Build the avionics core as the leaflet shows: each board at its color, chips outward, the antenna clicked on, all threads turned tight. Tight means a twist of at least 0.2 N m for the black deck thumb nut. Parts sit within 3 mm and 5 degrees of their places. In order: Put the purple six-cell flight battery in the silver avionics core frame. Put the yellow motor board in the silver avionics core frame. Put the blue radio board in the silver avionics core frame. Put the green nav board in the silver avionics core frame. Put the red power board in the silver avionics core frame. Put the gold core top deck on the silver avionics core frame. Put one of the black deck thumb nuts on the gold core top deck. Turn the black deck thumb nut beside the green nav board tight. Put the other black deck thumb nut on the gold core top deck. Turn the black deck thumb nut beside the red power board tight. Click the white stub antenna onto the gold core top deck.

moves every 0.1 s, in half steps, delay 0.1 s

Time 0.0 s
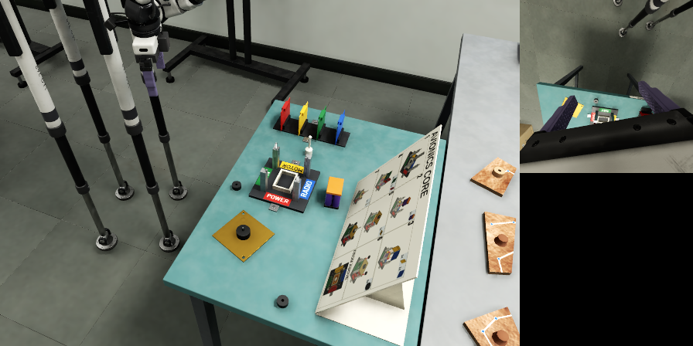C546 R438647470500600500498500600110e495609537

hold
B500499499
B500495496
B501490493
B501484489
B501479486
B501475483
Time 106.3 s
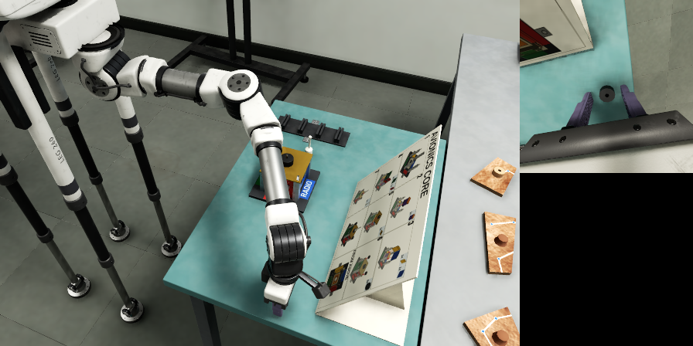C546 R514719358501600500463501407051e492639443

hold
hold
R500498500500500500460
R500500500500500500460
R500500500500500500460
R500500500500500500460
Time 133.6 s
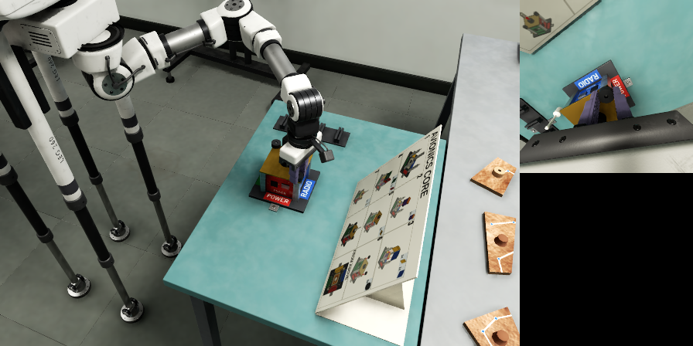C546 R526696432500600501421500438025e487629512

R502502496499620498500
R502502496499620498500
R502502496499620498500
R502502496499620498500
R502502496500620500500
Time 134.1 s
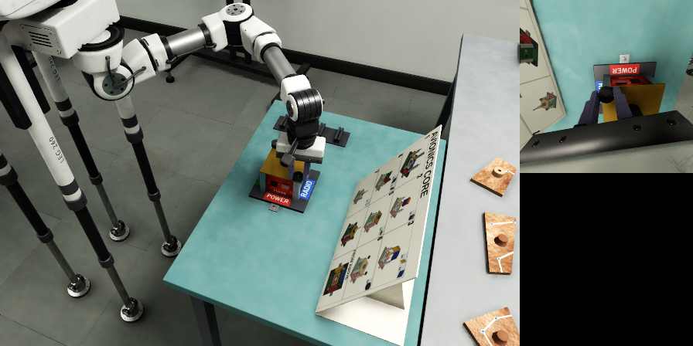C546 R526696432501600501409500541025e487632513

R500502497500622500500
R500502497498622501500
R500502497498620501500
R500502497500620500500
R500502497499620498500
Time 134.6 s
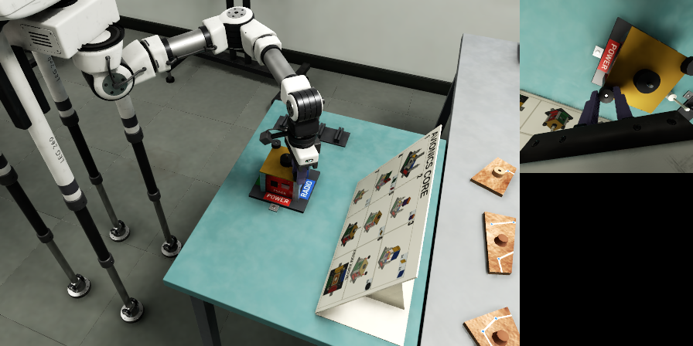C546 R526696432501600500495500600025e488635513

R500502497500620500500
R499502498500620500500
R499502498500612500500
R499500498500570500500
R499500498500526500500
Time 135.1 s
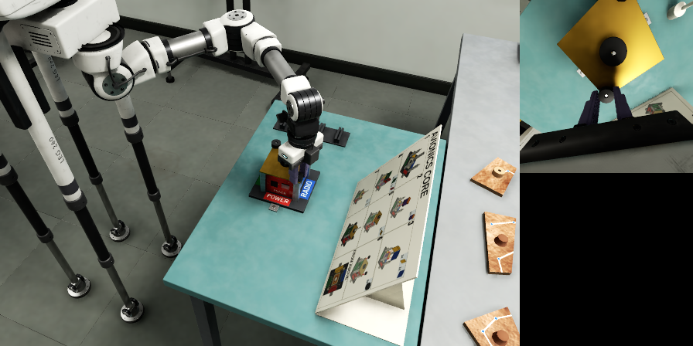C546 R526696432500600500578500562025e488637514

hold
hold
R500500500498500501510
R500500500498500501508
hold
R499500498500500500500
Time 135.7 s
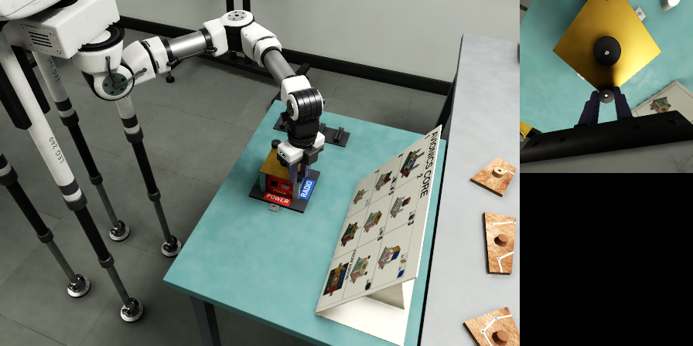C546 R526696432500600499580500560025e488637514

hold
hold
R501500502500492500500
R501500502500452500500
R500500500500408500500e500500500
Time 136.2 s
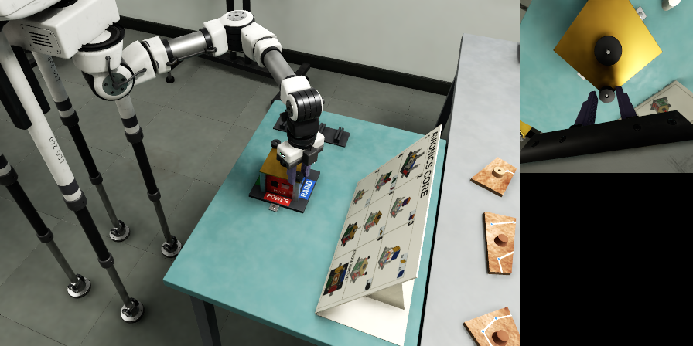C546 R526696432500600500576500565033e488636514

R500500500500386500500
R500502500500382500500
R500500500500380500500
R500500500498380501500
R500500500498382501500
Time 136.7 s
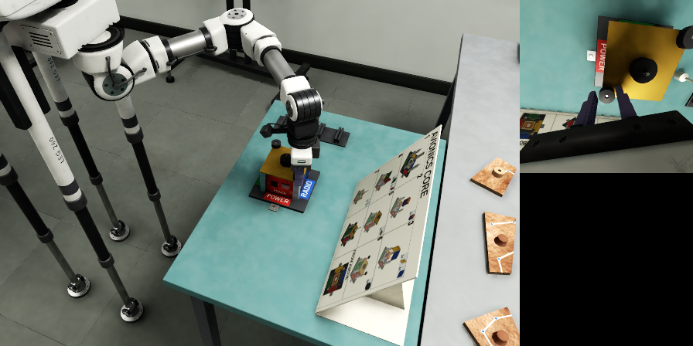C546 R526696432501600500482500598033e488635513

R501500502500382500500
R500500500500380500500e502496496
R500500500500380500500
R500500500500382500500
R500500500500382500500
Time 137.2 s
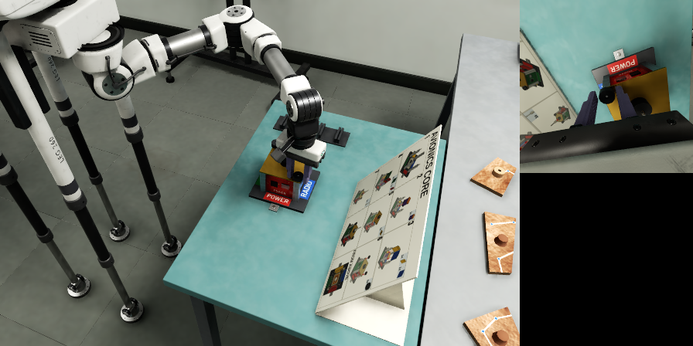C546 R526696432501600501404500529033e488632513

R499500498500382500500
R500500500500380500500
R500500500500380500500
R500500500500382500500
R500500500500382500500
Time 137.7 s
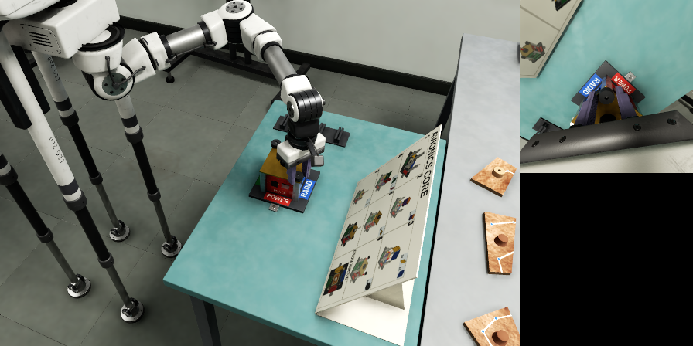C546 R526696432500600501430500429033e487628512

R500500500500382500500
R500500500500380500500e499492498
R500500500500380500500
R500500500500382500500
R500500500500382500500
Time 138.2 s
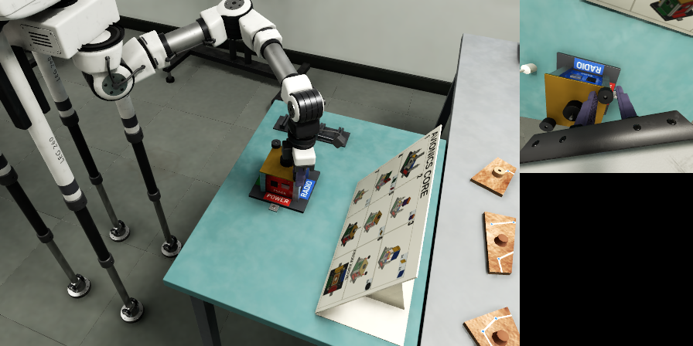C546 R526696432499600500531500405033e487625512

R500500500500382500500
R500500500500390500500
R500500500500430500500
R500500500500472500500
hold
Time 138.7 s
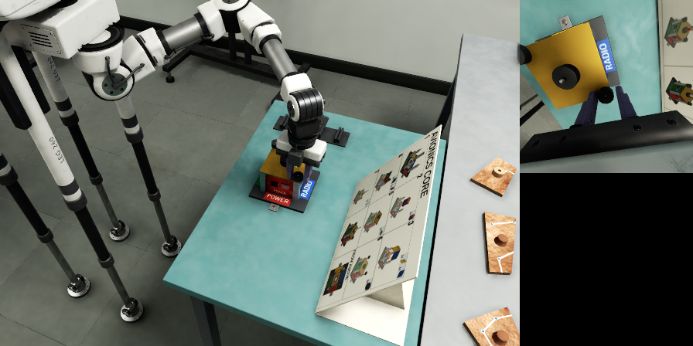C546 R526696432500600500592500461033e486621511

R500500500
R500500500500502500467
hold
hold
hold
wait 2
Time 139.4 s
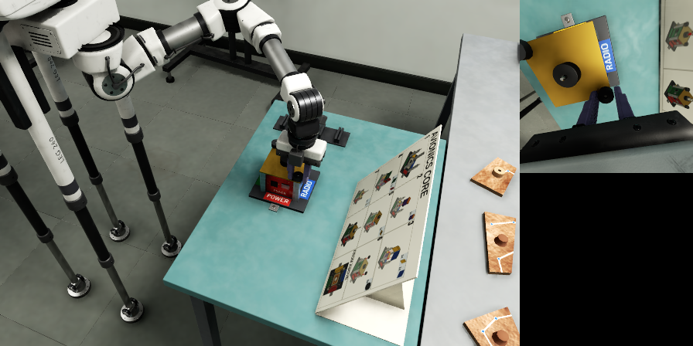C546 R526696432499600500592501461026e486621511

R502500499500506500500
R502500499500544500500
R502500499500586500500
R502498499500608500500
R502498499499612498500
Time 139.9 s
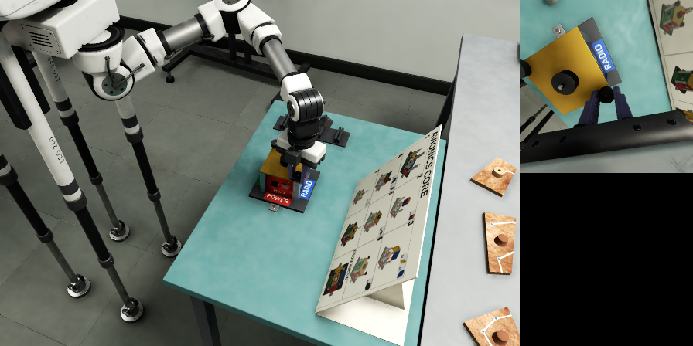C546 R526696432499600500569501427025e486623511

R502498499500612500500
R502498499500612500500
R502498499497614500500
R503498497500614500500
R503498497500612500500
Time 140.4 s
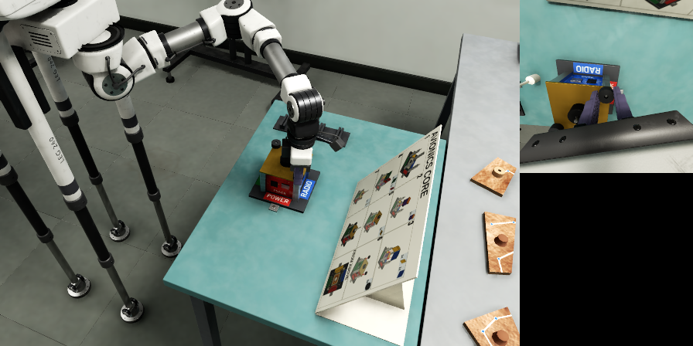C546 R526696432499600501474501404025e487627512

R503498497497612500500
R503498497497612500500
R503498497497612500500
R502498496499612498500
R502498496500614500500
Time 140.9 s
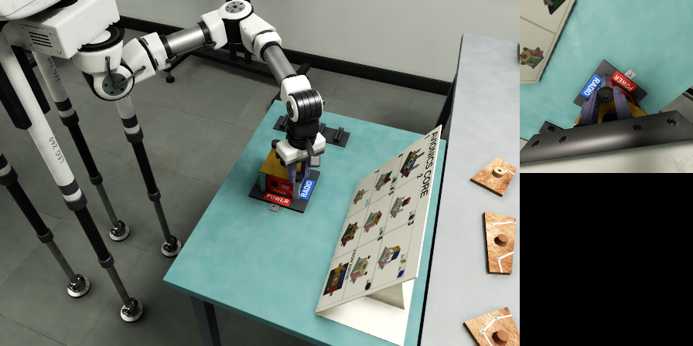C546 R526696432500600501404500471025e487630513

R502498496498614501500
R502498496498612501500
R500498497500612500500
R500498497500612500500
R500498497498612501500
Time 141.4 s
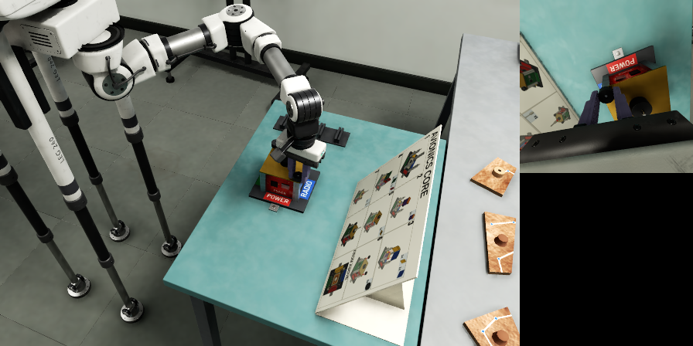C546 R526696432501600501426500567025e487633513

R499498496498610501500
R499498496500596500500
R500498497499578498500
R500498497499570498500
R499498498500570500500e500510503
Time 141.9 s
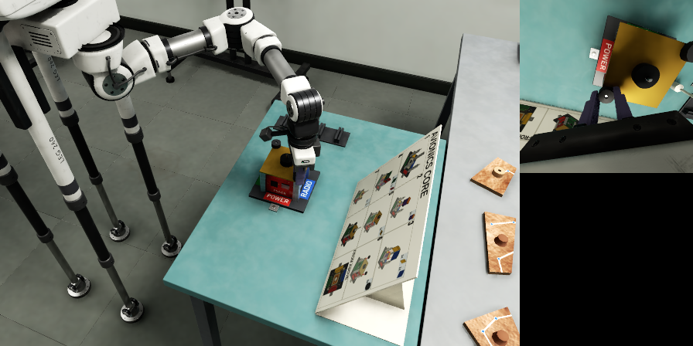C546 R526696432501600500501500600025e488635514

R499498498500570500500
R499498498500564500500
R499498498500542500500
hold
R500498497498506501500
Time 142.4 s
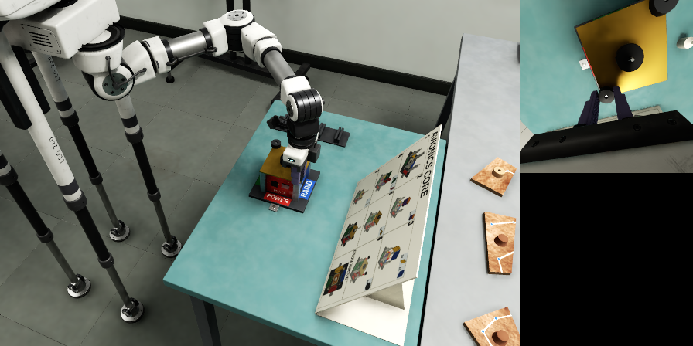C546 R526696432500600500547500588026e488636514

hold
hold
R499498498499502498520
hold
hold
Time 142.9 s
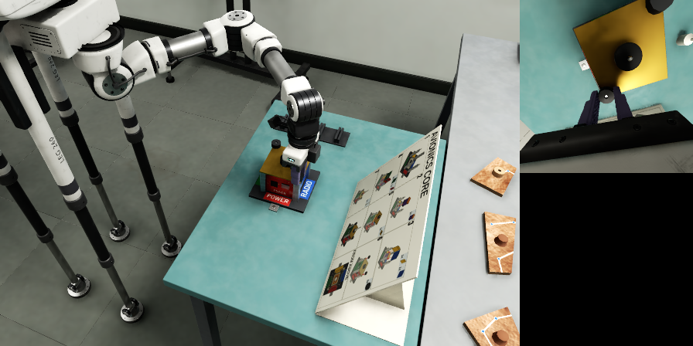C546 R526696432501600500548500588026e488637514

hold
hold
hold
R501498502
R501486502
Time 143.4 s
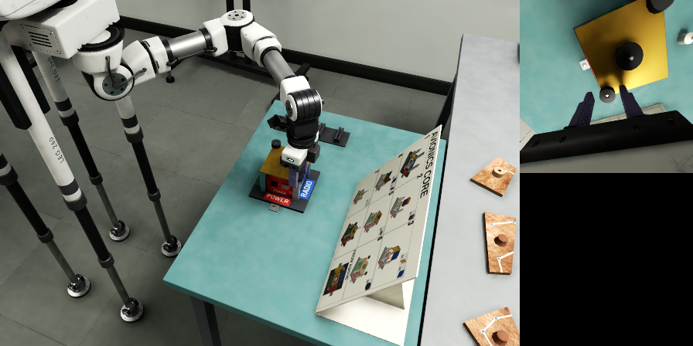C546 R526696431501600499548500588046e488636514

R501472502
R500458503500498500500
R502454509500490500500
R507466528500470500500
R514484551501448502500
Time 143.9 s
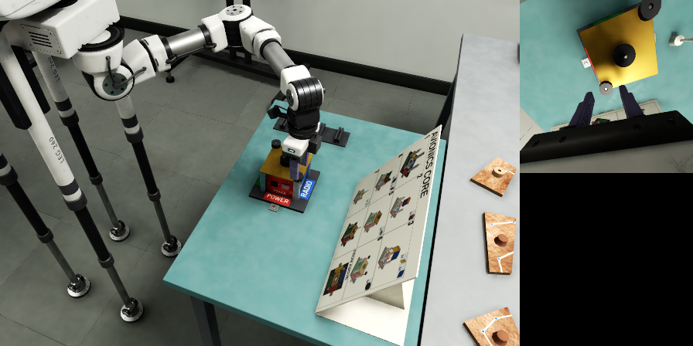C546 R527687433501600499543500590046e486631515

R520496574501426502500
R526500590500408500500
R528500599500400500500
R527500600500398500500
R527502600500398500500
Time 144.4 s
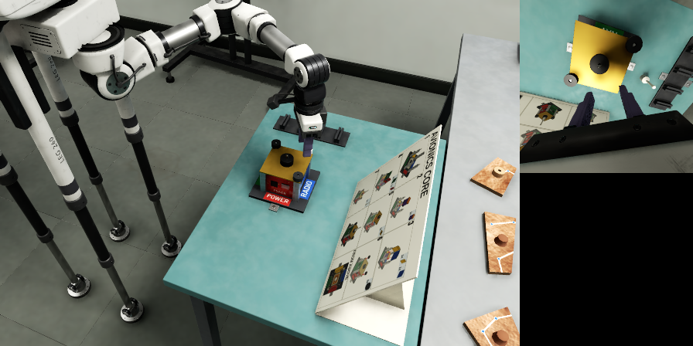C546 R532686455501600500469500595046e477629529

R526508596501400502500
R524526584501412502500
R518546568500430500500
R513552544500456500500e489528517
R505546522500478500500e496528508
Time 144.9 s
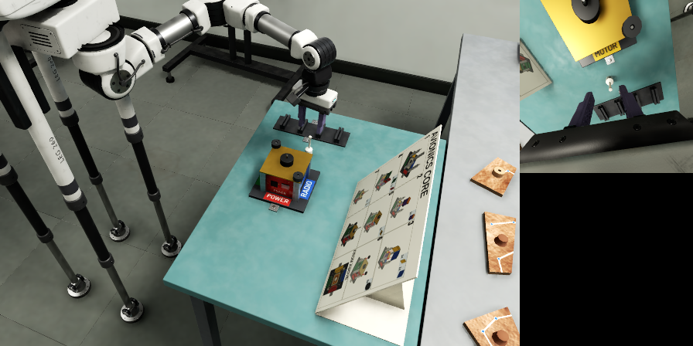C546 R538693477500600500411500545046e470632537

R502532506500492500500e498518504
R500518503e500510503
R500508500
R500504500
hold
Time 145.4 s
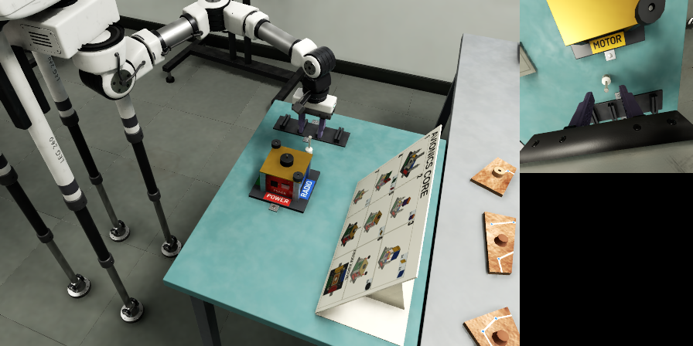C546 R538699479499600500408499540046e470634537

hold
hold
R500510500
R501524502500500497500
R501548502
R501564502
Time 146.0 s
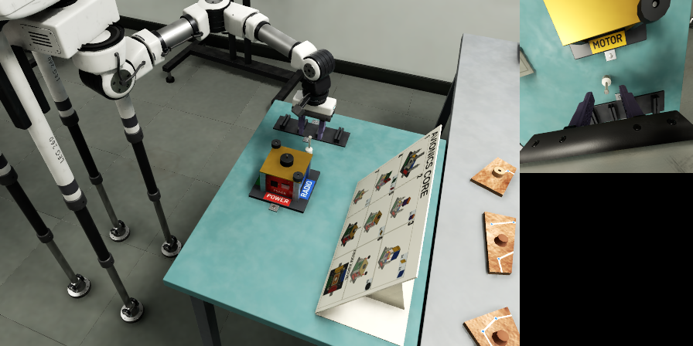C546 R539702479501600501408500540046e470637538

R502566499
R502558499
R500540500
R498524501
R500512500
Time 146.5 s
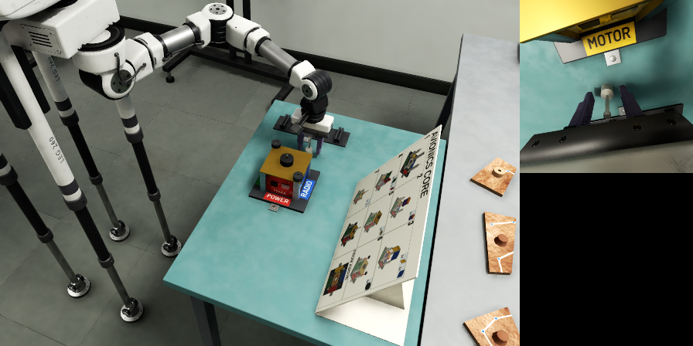C546 R539717479501600500408500540046e471643537

R500508500
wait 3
R500500500500500500460
R500500500500500500460
R500500500500500500460
hold
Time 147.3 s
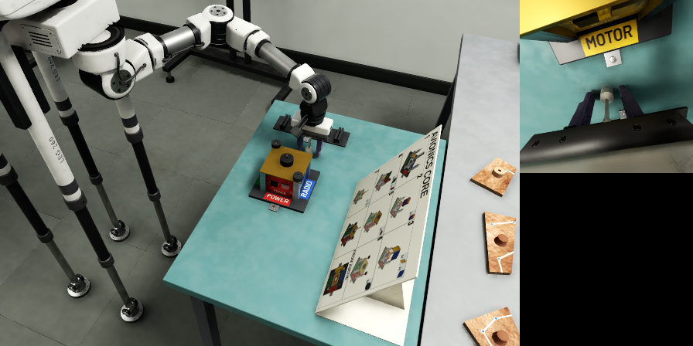C546 R539718479501600500408500540046e471644537

hold
R500500500500500500465
hold
hold
R500492500
R500476500
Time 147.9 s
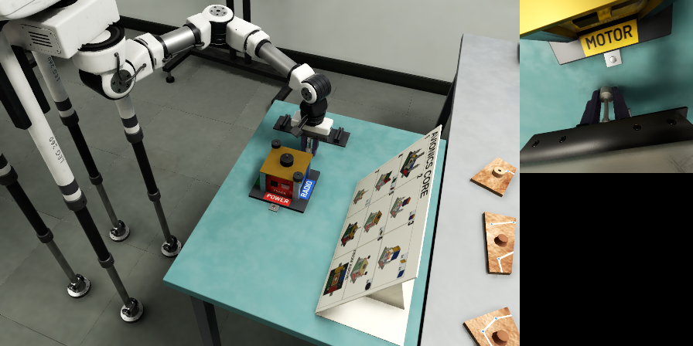C546 R539718479501600500408500540021e471644537

R496452495
R493424488
R480406470
R465398446
R452400420
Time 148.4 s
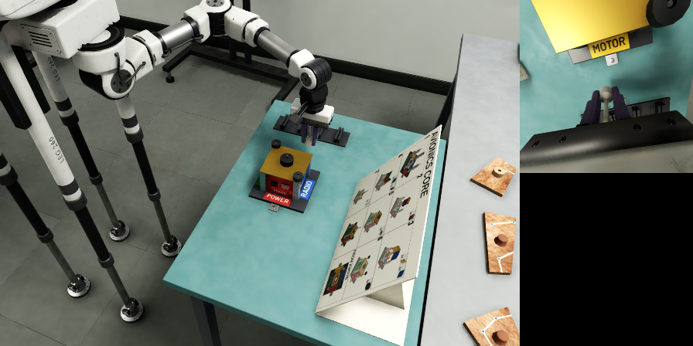C546 R536700474501600500408501540021e471633536

R440408404
R439432402
R447462414
R460488437
R475506461
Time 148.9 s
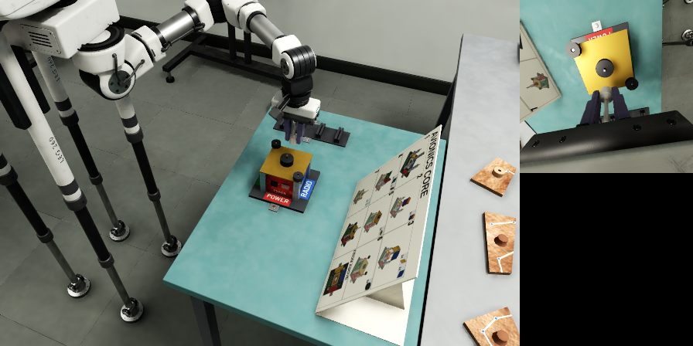C546 R522682451501600501408501540021e476623528

R489514481
R498514494
R500512500
hold
R500502500
